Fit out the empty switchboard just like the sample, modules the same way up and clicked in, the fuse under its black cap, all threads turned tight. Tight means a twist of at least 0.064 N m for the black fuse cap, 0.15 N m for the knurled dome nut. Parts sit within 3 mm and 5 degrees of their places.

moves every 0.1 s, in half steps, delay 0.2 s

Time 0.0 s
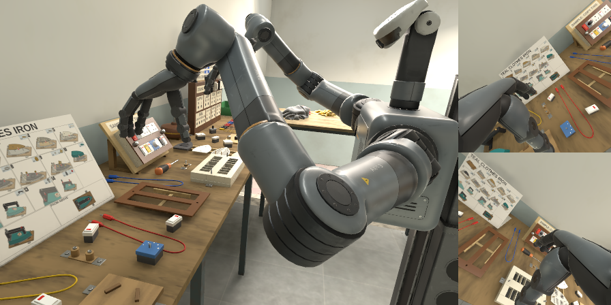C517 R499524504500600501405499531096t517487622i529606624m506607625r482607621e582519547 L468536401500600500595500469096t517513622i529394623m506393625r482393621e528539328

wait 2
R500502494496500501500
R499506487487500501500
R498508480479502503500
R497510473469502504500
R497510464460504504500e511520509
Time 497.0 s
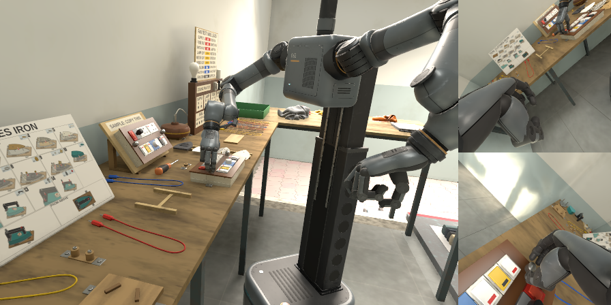C517 R489594516497600499501499400022t517527624i525566625m506566624r487540566e503528627 L575563385500600501595501468011t517473608i526434609m506456575r487460567e631466437

R503496500499404499500
R503496500499398499500
R503496500500390497500
R501498499501384499500
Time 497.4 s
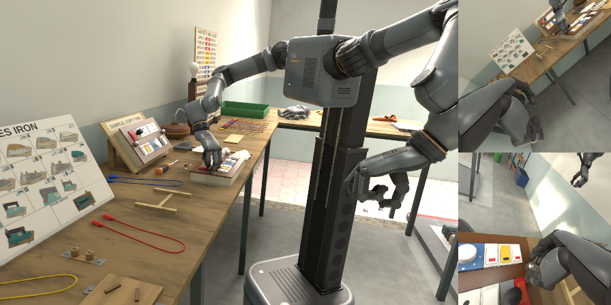C517 R489595517497600499564501424022t517527624i525566624m506566624r487540567e495519615 L575564385500600501595501468011t517473608i526434609m506456575r487460567e631466437

R500498497500384500500e501488385
R501498499501384499500
R501498501503384500500
R501502501501394501500e513484426
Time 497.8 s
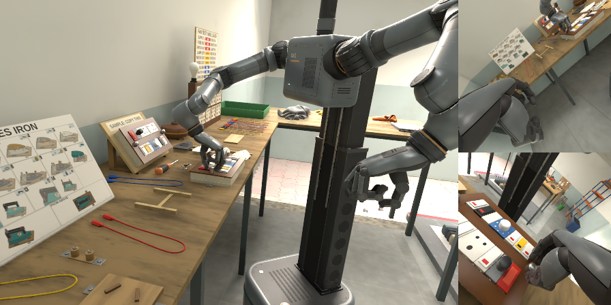C517 R489595517498600498600502498022t517527624i525566624m506566624r487540567e494519592 L575563385500600501595501468011t517473608i526434609m506456575r487460567e631466437

R500506500500410500500
R500506500500442500500
R500502500500476500500
hold
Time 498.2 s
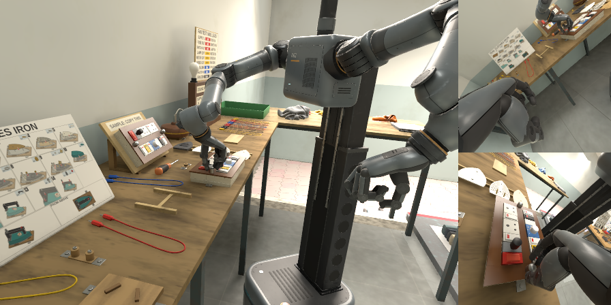C517 R490595517499600498572502569022t517527624i525566624m506566624r487540567e497516576 L575564385500600501595501468011t517473608i526434609m506456575r487460567e631466437

hold
R501502501501502499500t500501500
R501502501501504499500t500505500i500496500m500496500
R500502500501506499500
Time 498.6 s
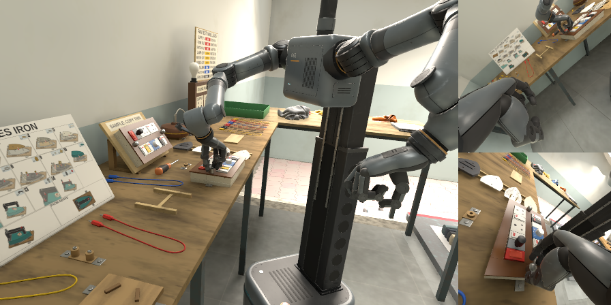C517 R490596517499600498564502576022t517527624i525566624m506566624r487540567e497516575 L575563385500600501595501468011t517473608i526434609m506456575r487460567e631466437

R500500500500508500500t500500499i500495500m500496500
R501500501500508500500t500499500i500495500m500496500
R500500503500506500500i500495500m500496500
R501500501500506500500i500495500m500496500
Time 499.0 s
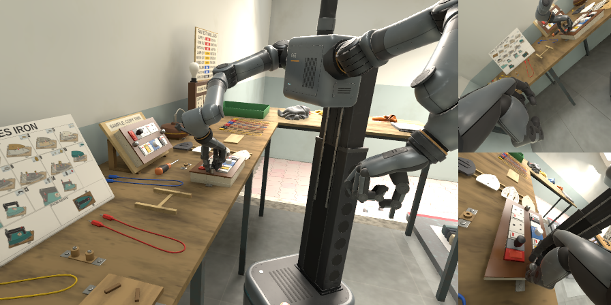C517 R490596516500600499568501574016t517529624i525563625m506562624r487540567e497516575 L575564385500600501595501468011t517473608i526434609m506456575r487460567e631466437

R500500500500512500500i500495500m500498500
R500500500500538500500t501507498i500498499
R500500500500568500500t502518495i499493497m500494497r500500498e490506536
R500500500500590500500t503527490i499489495m500489494r500500497
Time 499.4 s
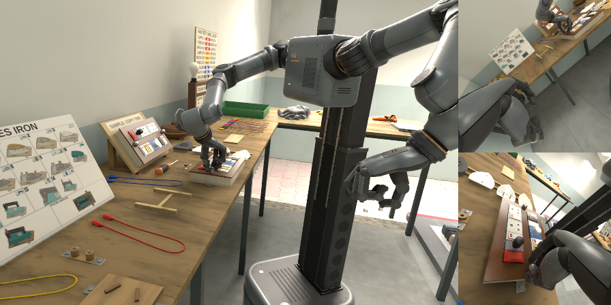C517 R490596517500600499572501569015t516527624i524558625m506559625r487540567e497516575 L575564385500600501595501468011t517473608i526434609m506456575r487460567e631466437

R500500500500606500500t503528489i499487494m500487493
R501498499499612501500i499486495m500486494r500500497e486508600
R500498500499612501500t503526490r500500497
R499498499499614501500i499487495m500486494
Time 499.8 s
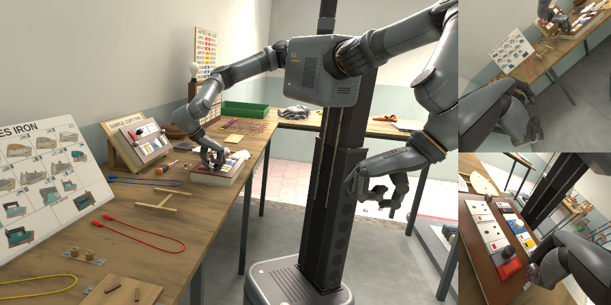C517 R490596517499600500599501510010t516531623i524557624m506559624r487540564e495519588 L575564385500600501595501468011t517473608i526434609m506456575r487460567e631466437

R499498499499612501500m500486493r500500497e507498605
R497498500499604501500
R497500500499594501500e519504574
R496500501499590501500t504527490r500501498e534530567
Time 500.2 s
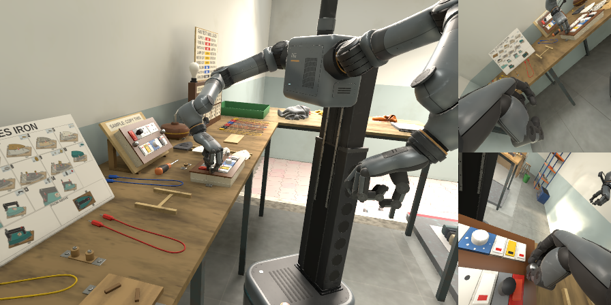C517 R490596516499600500573501431010t516531623i524557624m506558624r487540561e494520611 L575564385500600501595501468011t517473608i526434609m506456575r487460567e631466437

R496498501499588501500
R496498501500588503500e558570542 L499500501
R496498501500594503500r500501498
R496498501501604504500 L499498501
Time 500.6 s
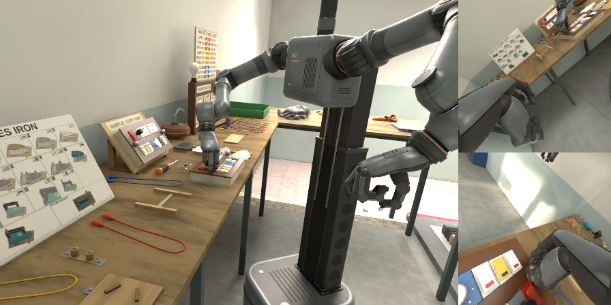C517 R490595516500600499511499401009t516532623i524557624m506559624r487541558e501525625 L576564385500600501595501468011t517473608i526434609m506456575r487460567e631466437

R496498501501610504500
R494498503503614503500
R496498504503614503500
R496498504503614503500e559556410
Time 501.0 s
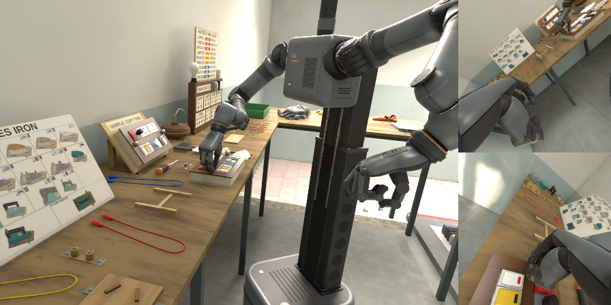C517 R490595516500600499439499421009t516532623i524557624m506559624r487542557e518545626 L575563385500600501595501468011t517473608i526434609m506456575r487460567e631466437

R497498506501602501500
R497496506501586501500
R500496506501554501500
R500496506
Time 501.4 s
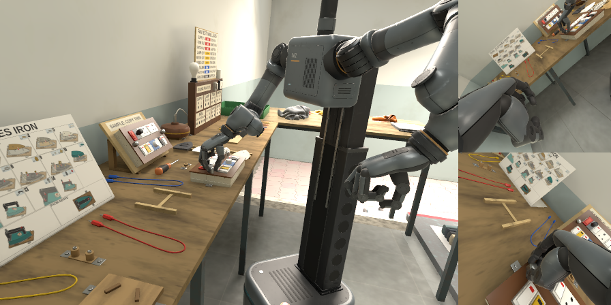C517 R489596516500600499400500493009t516531623i524557624m506558624r487542556e532559608 L575564385500600501595501468011t517473608i526434609m506456575r487460567e631466437

hold
hold
R500496506500494500500t502517495i499492497m500492496
R498494504500490500500t500503499i500499499m500499499
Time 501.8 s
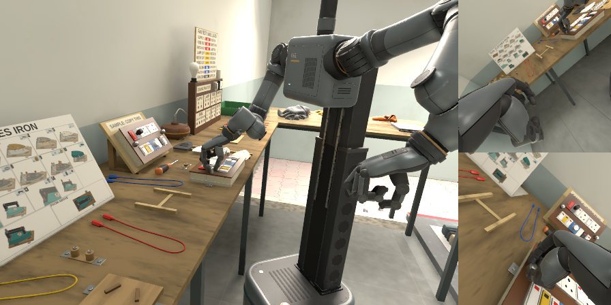C517 R489596516499600499402499517009t517531623i524557624m506558624r487542556e535560600 L575564385500600501595501468011t517473608i526434609m506456575r487460567e631466437

R498492504500488500500t500499500i500501500m500501500
R500490503500482500500t500499500i500502500m500502500 L503498503
R501492501500456500500t499500499i500502500m500502500e475486544
R503496500500428500500t500500499i500502500m500503500e462476571
